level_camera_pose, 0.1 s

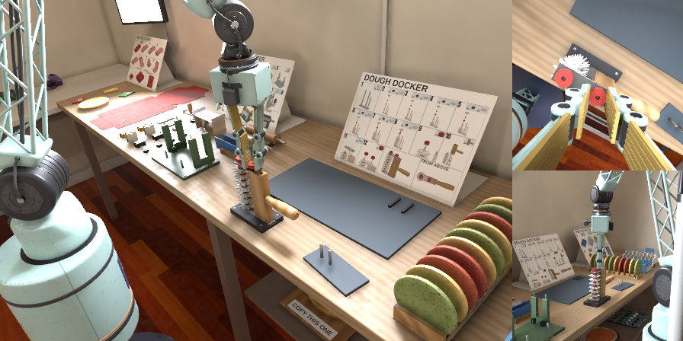R -71 476 888, -1 100 -1, 88 0 -47, 23. Camera 672, -6 50 87, 99 13 0
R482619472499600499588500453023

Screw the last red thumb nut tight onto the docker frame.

R482619472500600499566499425013
